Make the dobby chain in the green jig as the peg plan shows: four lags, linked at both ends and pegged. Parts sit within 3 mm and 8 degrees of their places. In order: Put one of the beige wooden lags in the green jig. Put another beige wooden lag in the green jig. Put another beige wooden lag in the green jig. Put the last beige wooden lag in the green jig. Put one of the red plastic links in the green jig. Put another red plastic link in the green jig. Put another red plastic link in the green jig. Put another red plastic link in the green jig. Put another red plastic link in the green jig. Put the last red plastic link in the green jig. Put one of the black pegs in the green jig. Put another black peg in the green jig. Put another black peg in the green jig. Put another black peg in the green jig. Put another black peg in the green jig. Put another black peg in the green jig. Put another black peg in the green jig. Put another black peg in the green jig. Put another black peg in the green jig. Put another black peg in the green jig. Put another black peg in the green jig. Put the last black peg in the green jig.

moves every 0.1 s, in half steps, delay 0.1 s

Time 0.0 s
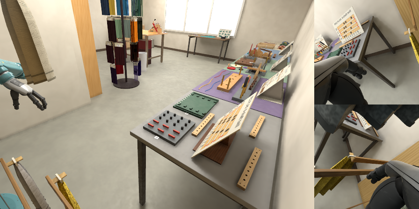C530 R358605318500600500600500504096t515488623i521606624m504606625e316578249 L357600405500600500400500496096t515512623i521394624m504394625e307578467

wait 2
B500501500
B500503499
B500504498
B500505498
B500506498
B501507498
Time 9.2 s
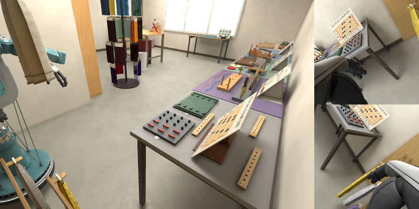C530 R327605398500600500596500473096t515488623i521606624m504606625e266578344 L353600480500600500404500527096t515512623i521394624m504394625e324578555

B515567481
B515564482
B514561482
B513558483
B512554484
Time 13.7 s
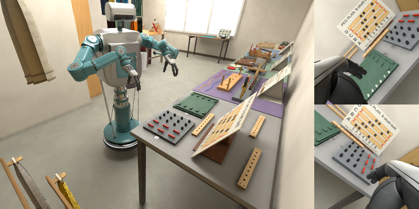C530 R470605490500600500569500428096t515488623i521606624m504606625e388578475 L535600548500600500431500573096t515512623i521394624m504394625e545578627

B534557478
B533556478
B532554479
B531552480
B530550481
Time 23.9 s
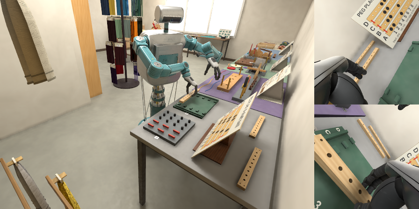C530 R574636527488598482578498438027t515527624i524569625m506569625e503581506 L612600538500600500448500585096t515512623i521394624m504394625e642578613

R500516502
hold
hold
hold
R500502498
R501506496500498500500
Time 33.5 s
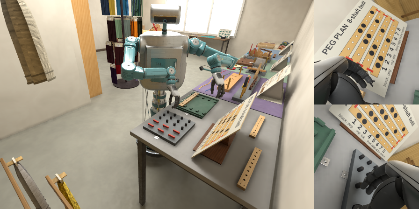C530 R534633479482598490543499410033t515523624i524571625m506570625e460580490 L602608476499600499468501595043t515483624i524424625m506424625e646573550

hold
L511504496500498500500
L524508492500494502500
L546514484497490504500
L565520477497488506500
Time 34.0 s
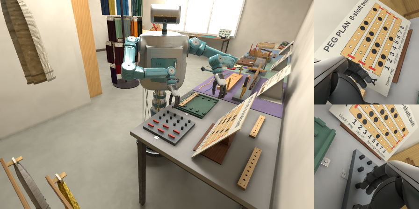C530 R534633479482598490543499410033t515523624i524571625m506570625e460580490 L607610474498600498464501593043t515483624i524424625m506424625e647572552

L582528472497484506500
L591530469497480508500
L595532466497480508500
L597532467495480507500
L597532467495480507500
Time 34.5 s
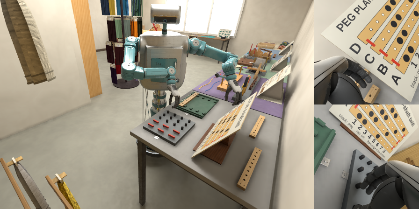C530 R534633479482598490543499410033t515523624i524571625m506570625e460580490 L628617466492600496451500587043t515483624i524424625m506424625e649571557

L595534468495480505500
L593536468495480505500
L593538468495480505500
L593538468493480505500
L591538468493480505500e486516467
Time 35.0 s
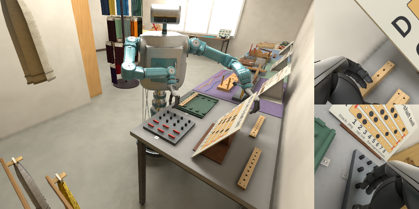C530 R534633479482598490543499410033t515523624i524571625m506570625e460580490 L653627457488599490436500577044t515483624i524424625m506424625e648574555

L583536470495482505500e483516460
L570530472495484503500
L550522481496488501500
L531512487496492501500
L514506492
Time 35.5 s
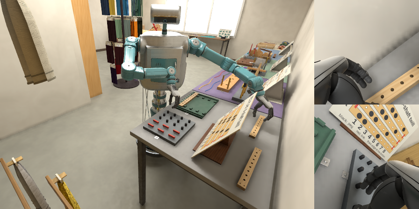C530 R534633479482598490543499410033t515523624i524571625m506570625e460580490 L672634451485598484426500567044t515483624i524424625m506424625e643578545

hold
L500500500500500498500
hold
L500504500
L500526500
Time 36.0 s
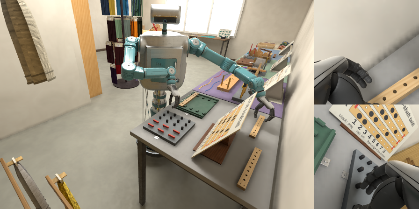C530 R534633479482598490543499410033t515523624i524571625m506570625e460580490 L673635450486598484425500566044t515483624i524424625m506424625e642579544

L500548500
L500552500
L500544500
L500534500
L500526502
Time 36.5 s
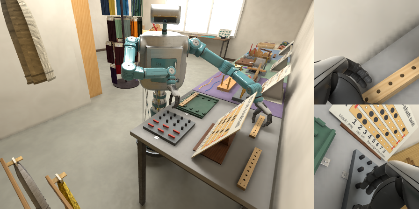C530 R534633479482598490543499410033t515523624i524571625m506570625e460580490 L673647450486598484425500566044t515483624i524424625m506424625e639584542

L500514500
L500504500
L500500500
Lt500497500i500502500m500502500
Lt500495500i500505500m500504500
Lm500504500
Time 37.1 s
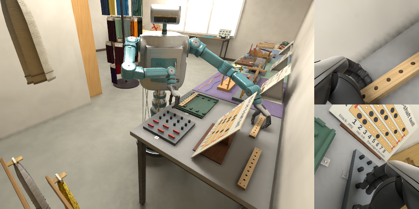C530 R534633479482598490543499410033t515523624i524571625m506570625e460580490 L673648450486598484425500566041t515482624i524425625m506425625e638584541

Lt500496500i500505500m500504500
Lt500496500i500505500m500504500
Lt500496500i500505500m500504500
Lt500496500i500505500m500504500
Lt500501500i500499500m500504500
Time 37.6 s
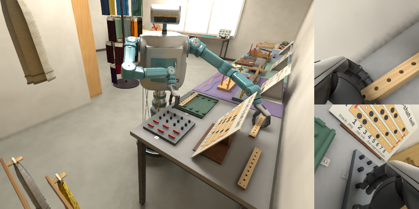C530 R534633479482598490543499410033t515523624i524571625m506570625e460580490 L673648450486598484425500566030t515476624i524432625m506431625e638584541

Lt500494499i500503499m500502499
Lt501487497i499506498m500504498
L500498500t501481495i499508498m500506497
L500488500t501483496i499508498
L500474500i499509498m500507498
L500452500
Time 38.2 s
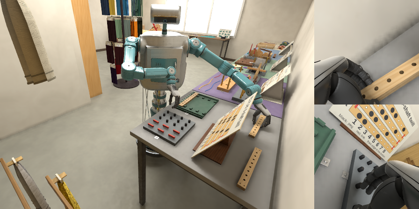C530 R534633479482598490543499410033t515523624i524571625m506570625e460580490 L673646450486598484425500566027t515475624i524433625m506432625e639583542

L500438500m500508498
L500444500
L500464500
L500482500
L500494500
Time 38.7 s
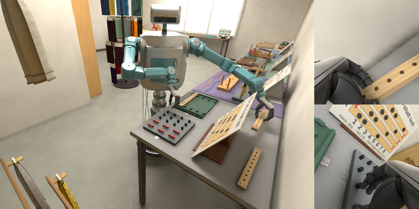C530 R534633479482598490543499410033t515523624i524571625m506570625e460580490 L673635450486598484425500566027t515475624i524433625m507432625e642580544

hold
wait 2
R490492500 L489500504500496500500
R478480500 L476500508500490498500t502483496
R457462500502500498500 L454500516500480498500
R439448499503500496500 L435500525498470500500
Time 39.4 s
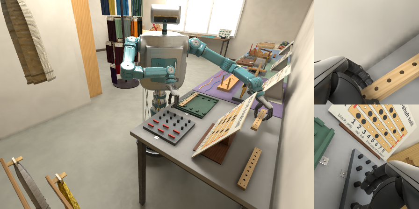C530 R532631479482598490543499410033t515523624i524571625m506570625e458579489 L671635451487598483423501564027t515475624i524433625m507432625e643579546

R423436498503498496500 L421498531496464497500e506504523
R417428499503498496500 L415498532496462497500
R415426499 L411500533498460500500
R415428499504500499500 L411500531498460500500
R415428499505500497500 L417500530498464500500
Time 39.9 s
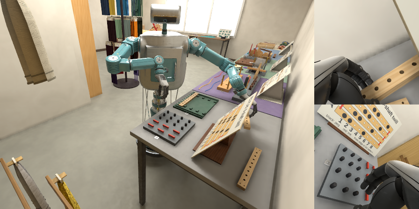C530 R510612479486599492544499410033t515523624i524571625m506570625e431566490 L648635459496597477406503533027t515475624i524433625m507432625e642584550

R413426499505500497500 L424500527498468500500
R415426499505498497500 L444500520500476500500
R414426501 L465502512502484500500
R414426503503500496500 L485500503502492500500
R416426505503502496500 L494500501
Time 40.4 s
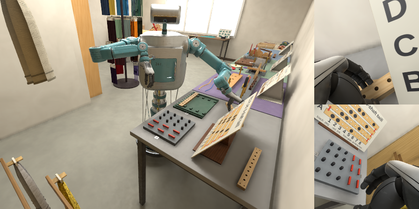C530 R490595479489599495545500411033t515523624i524571625m506570625e411556501 L634634465502597475401505511027t515475624i524433625m507432625e638590547

R415426507503504494500
R417424510503504494500
R417424510503504494500 Lt503483496m499508497
R417426510503504494500
R417426510503504494500
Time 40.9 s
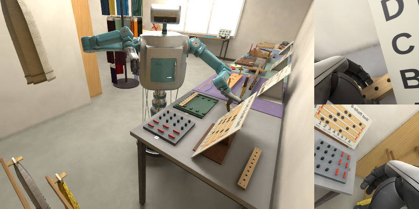C530 R465573482495600497543500409033t515523624i524571625m506570625e389547528 L634635465502597475401504510027t516475624i524433625m506433625e637590546

R417426510503504496500
R423430511503504496500
R431440510503504496500
R450458505503504496500
R471474503502502498500
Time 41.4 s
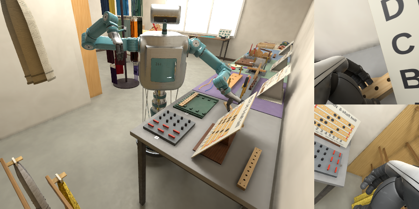C530 R447556485499600499540499408033t515523624i524571625m506570625e385546541 L634635465502597475401504510027t516475625i524433625m506433625e637590546

R487488502
R496496499
hold
R500500500
B499501501
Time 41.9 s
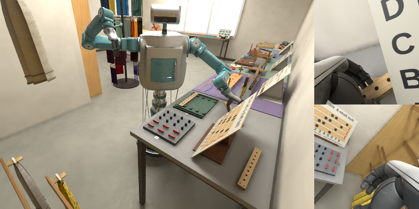C530 R443552485500600500539500408033t515523624i524571625m506570625e384545542 L634635465502597475401504510027t516475625i524433625m506433625e637590546

B492504505
Lt501483495 B480510512
B466517520
B456523526
B452525529
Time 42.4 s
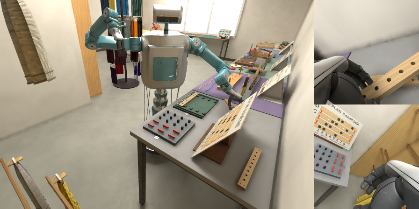C530 R451552493500600500543500410033t515523624i524571625m506570625e389545546 L643635481503597476400504506027t516475624i524433625m506433625e642590559

B453524529
B459521525
B469516519
B482509511
hold
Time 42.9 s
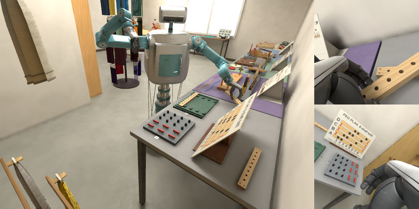C530 R469552511500600500551500414033t515523624i524571625m506570625e402545558 L661634517505597475400504497027t516475624i524433625m506433625e652590596

hold
hold
hold
hold
hold
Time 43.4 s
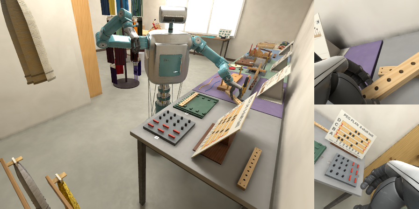C530 R469552511500600500551500414033t515523624i524571625m506570625e403545559 L660635517505597476400504496027t516475624i524433625m506433625e653590598

hold
L488498500500504500500
L469498501500508500500t500484495
L441498502502514500500
L416498503502520500500
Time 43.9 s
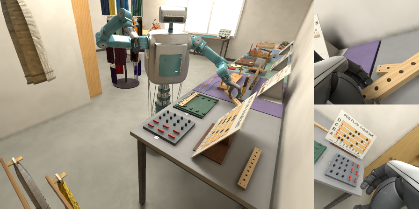C530 R469552511500600500551500414033t515523624i524571625m506570625e403545559 L654634517504597476400504502027t515475624i524433625m506433625e652591598

L400496502502526502500
L392496503502530502500e484516485
L388496502502530500500e480518476
L386494502502530500500e473522471
L386496502504530503500e467524468
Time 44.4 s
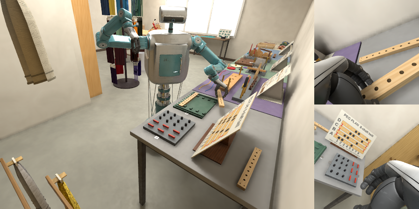C530 R469552511500600500551500414033t515523624i524571625m506570625e403545559 L625633518497597477404504528027t515475624i524433625m506433625e647596593

L386496502504528503500e464524465
L386496502502528502500e460524462
L388496502502530502500e456522462
L396496504502528502500e456520462
L408498502502524502500
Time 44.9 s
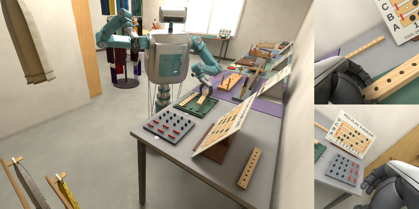C530 R469552511500600500551500414033t515523624i524571625m506570625e403545559 L595632519490598481415501552027t515475624i524433625m506433625e636603583

L433514500502518500500
L459528501502510500500
L482536501
L496532501500502502500
L500520500
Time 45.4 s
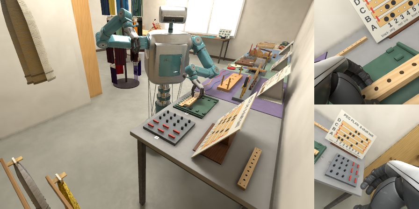C530 R469552511500600500551500414033t515523624i524571625m506570625e403545559 L584638520488598483420500560027t515475624i524433625m506433625e630606581

hold
Lt502483496
hold
hold
L500502502496500499500
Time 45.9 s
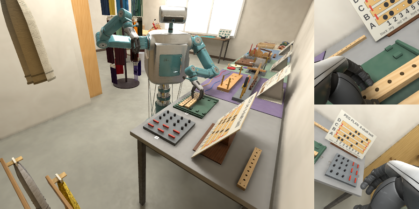C530 R469552511500600500551500414033t515523624i524571625m506570625e403545559 L584640520487598483420500560027t515475624i524433625m506433625e630607583

L500506502492502501500
L500510502494502501500
L500510500
L500510498498500500500
L500510500
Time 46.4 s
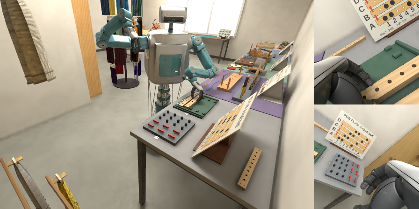C530 R469552511500600500551500414033t515523624i524571625m506570625e403545559 L584642520487597479421503561027t515475624i524433625m506433625e631607585

L500512500
L500512500
L500508500
hold
hold
Lt502490498i499505499m500505498
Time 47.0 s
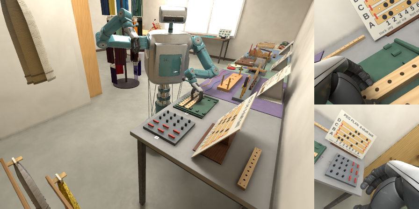C530 R469552511500600500551500414033t515523624i524571625m506570625e403545559 L584644520487597478421503561029t515476624i524432626m506432625e631608586

Lt500498500i500501500m500501500
Lt500501500i500499500m500499500
Lt500501500i500498500m500498500
Lt500501500i500498500m500498500
hold
L500498500t500501500
L500494500
L500482498e504490491
L502458498t500499500i500499500e505484483
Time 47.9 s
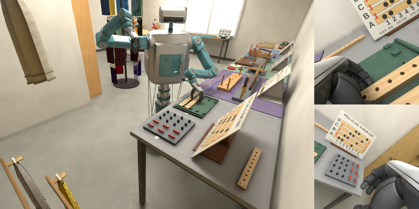C530 R469552511500600500551500414033t515523624i524571625m506570625e403545559 L584644520487597479420503561032t515478624i524430626m506430625e631607585

L507444495t500503500i500495500m500496500e507482481
L520452489t500505500i500494500m500494500
L538468478502500500500
L563486467m500497500
L583500456
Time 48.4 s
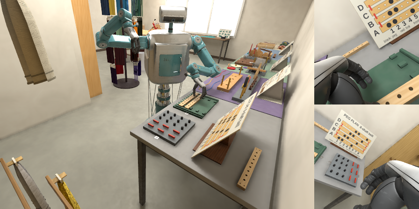C530 R469552511500600500551500414033t515523624i524571625m506570625e403545559 L590633516487597479420502561042t515482624i524424626m506425625e636602583

L594504450
L597502448502500500500e541464511
L599502449e535464508
L599502449e527470507
L599502449500500500500e520474502
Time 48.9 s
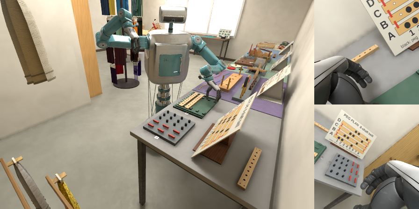C530 R469552511500600500551500414033t515523624i524571625m506570625e403545559 L615634503487597481421501561043t515482624i524424626m506424625e646593586

L599502447e515476495
L599504447500498500500e510478490
L597504448
L597502448500500500500
L594504450
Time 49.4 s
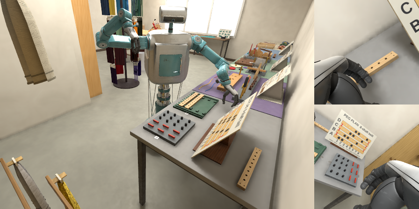C530 R469552511500600500551500414033t515523624i524571625m506570625e403545559 L639634490487597482420500560043t515482624i524424626m506424625e648588584

L588504453500500500500
L572504460
L550502472500500498500
L527502485
hold
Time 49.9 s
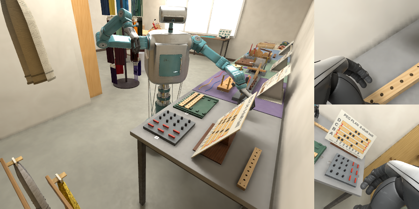C530 R469552511500600500551500414033t515523624i524571625m506570625e403545559 L660635479486598483420499560043t515482624i524424626m506424625e645584576

L500500498
hold
hold
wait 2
L500502498
hold
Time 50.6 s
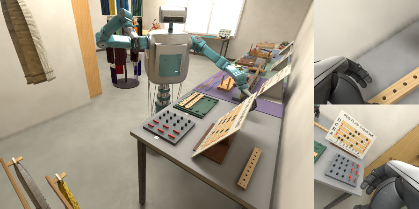C530 R469552511500600500551500414033t515523624i524571625m506570625e403545559 L661635478487598483420500560043t515482624i524424626m506424625e645584575

hold
hold
L500524500
L502548500
L502554500
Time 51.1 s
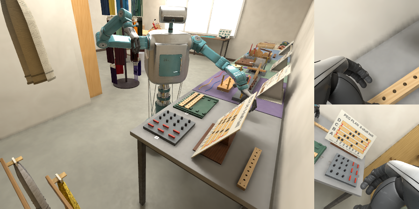C530 R469552511500600500551500414033t515523624i524571625m506570625e403545559 L661639478487598483420500560043t515482624i524424626m506424625e643586574

L500544500
L500534502
L500524500
L500512500
L500504500
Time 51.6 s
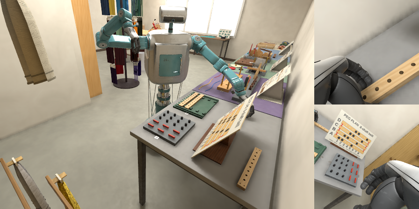C530 R469552511500600500551500414033t515523624i524571625m506570625e403545559 L662648478487598483420500560043t515482624i524424626m506424625e640589573

hold
Lt500496500i500504500m500503500
Lt500494500i500506500m500505500
Li500506500m500505500
Lt500495500i500506500m500505500
Lt500496500i500506500m500505500
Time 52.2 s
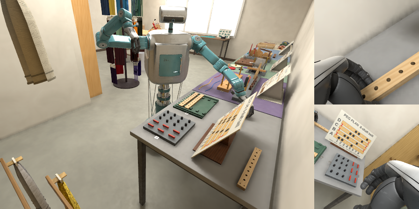C530 R469552511500600500551500414033t515523624i524571625m506570625e403545559 L662648478487598483420500560032t515477624i524430626m506429625e640589573

Lt500496500i500504500m500505500
Lt500501500i500501499m500502500
Lt501493499i499505499m500502499
Lt501486497i499508498m500504498
Lt502481495i498510498m500507497
hold
L500488500t502482495i499511497m500508497
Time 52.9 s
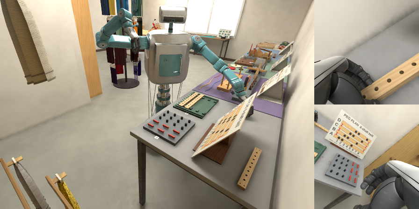C530 R469552511500600500551500414033t515523624i524571625m506570625e403545559 L662648478487598483420500560027t515475624i524433626m506432625e640589573

L500474500i499511497
L500452500
L500438500e521474506
L500444500
L500464500
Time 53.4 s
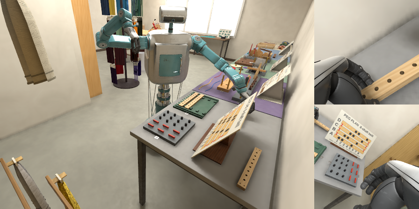C530 R469552511500600500551500414033t515523624i524571625m506570625e403545559 L662639478487598483420500560027t515475624i524433626m507433625e643586574

L500484500
L500494500
hold
hold
L493500507
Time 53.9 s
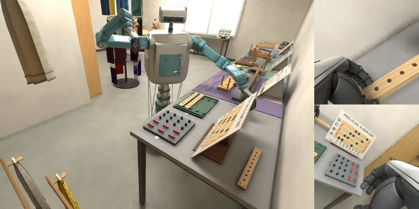C530 R469552511500600500551500414033t515523624i524571625m506570625e403545559 L661635478487598483420500560027t515475624i524433626m507433625e645584575

L483500517
L465498536498500500500
L450498552496500499500
L435500566496500497500
L428500571496500497500
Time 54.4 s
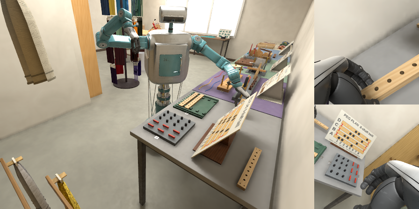C530 R469552511500600500551500414033t515523624i524571625m506570625e403545559 L651635489488597480420503560027t515475624i524433626m507433625e650587586

L421500567e516506546
L416500558e507506528
L408498547e496514509
L402496537502500502500e485522493
L397496530e475526481
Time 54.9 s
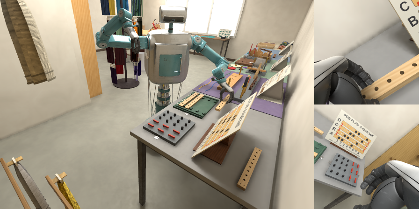C530 R469552511500600500551500414033t515523624i524571625m506570625e403545559 L628634503489597479420504560027t515475624i524433626m507433625e650590592

L398494526504500503500e468528472
L396494524504500503500e461530467
L400494523504500503500e458530464
L411494523e457526466
L425498519502500502500e462524473
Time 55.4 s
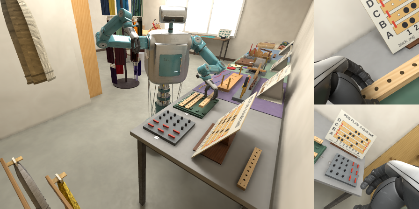C530 R469552511500600500551500414033t515523624i524571625m506570625e403545559 L604633509487597481420501560027t515475624i524433626m507433625e643597586

L449514513502500502500e470520485
L470532507e480518496
L487536502e489512504
L496530501
L500516500
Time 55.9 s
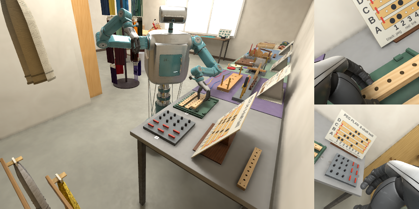C530 R469552511500600500551500414033t515523624i524571625m506570625e403545559 L594638512486597482420500560027t515475624i524433626m507433625e636602583

hold
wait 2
L500502502
L500506502
L500510500
L500512500
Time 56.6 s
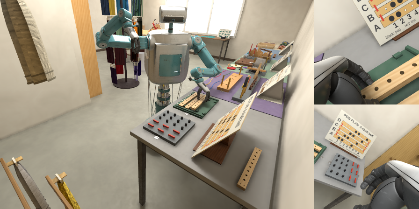C530 R469552511500600500551500414033t515523624i524571625m506570625e403545559 L594641512486597482420500560027t515475624i524433626m507433625e636603584

L500512500
L500510500
L500510500
L500512500t503482495m499508498
L500512500
